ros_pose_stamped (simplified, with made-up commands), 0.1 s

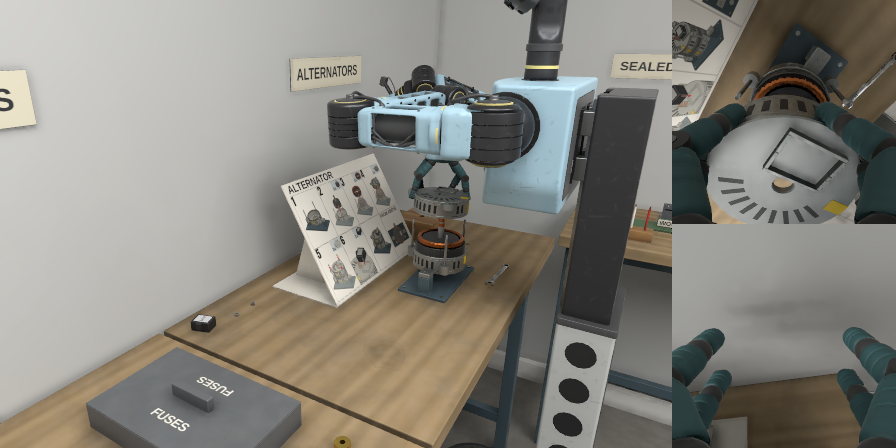R 586 -303 330, 78 -9 -61, -12 -99 0, 87, tips 19 -52 131, 19 52 131, -19 52 131, -19 -52 131. L 267 -66 220, 1 3 -100, -84 -54 -3, 50, tips 21 30 130, 19 -36 131, -19 -67 130, -19 66 131. Base. Camera -151 1065 565, 50 -79 -34, -85 -53 0
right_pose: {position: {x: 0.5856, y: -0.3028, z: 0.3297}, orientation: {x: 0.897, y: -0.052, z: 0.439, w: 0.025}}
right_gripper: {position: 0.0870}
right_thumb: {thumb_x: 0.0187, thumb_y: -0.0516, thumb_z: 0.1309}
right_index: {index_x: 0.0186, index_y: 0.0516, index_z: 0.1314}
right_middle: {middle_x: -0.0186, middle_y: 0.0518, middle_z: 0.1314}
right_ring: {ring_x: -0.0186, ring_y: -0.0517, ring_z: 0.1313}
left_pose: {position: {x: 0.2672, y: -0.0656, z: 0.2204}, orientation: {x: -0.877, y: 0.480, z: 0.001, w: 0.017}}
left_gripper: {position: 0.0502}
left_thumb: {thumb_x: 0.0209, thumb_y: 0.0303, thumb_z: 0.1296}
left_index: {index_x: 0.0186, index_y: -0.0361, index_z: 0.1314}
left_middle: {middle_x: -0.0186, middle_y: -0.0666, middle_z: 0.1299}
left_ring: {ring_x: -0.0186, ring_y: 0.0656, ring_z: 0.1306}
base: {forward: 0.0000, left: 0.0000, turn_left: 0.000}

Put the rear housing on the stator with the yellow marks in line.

right_pose: {position: {x: 0.5856, y: -0.3018, z: 0.3300}, orientation: {x: 0.897, y: -0.051, z: 0.439, w: 0.025}}
right_gripper: {position: 0.0866}
right_thumb: {thumb_x: 0.0187, thumb_y: -0.0518, thumb_z: 0.1309}
right_index: {index_x: 0.0186, index_y: 0.0521, index_z: 0.1314}
right_middle: {middle_x: -0.0186, middle_y: 0.0517, middle_z: 0.1314}
right_ring: {ring_x: -0.0186, ring_y: -0.0525, ring_z: 0.1311}
left_pose: {position: {x: 0.2621, y: -0.0778, z: 0.1890}, orientation: {x: -0.865, y: 0.502, z: 0.003, w: 0.007}}
left_gripper: {position: 0.0352}
left_thumb: {thumb_x: 0.0182, thumb_y: 0.0037, thumb_z: 0.1203}
left_index: {index_x: 0.0186, index_y: 0.0142, index_z: 0.1084}
left_middle: {middle_x: -0.0186, middle_y: -0.0023, middle_z: 0.1283}
left_ring: {ring_x: -0.0186, ring_y: -0.0019, ring_z: 0.1266}
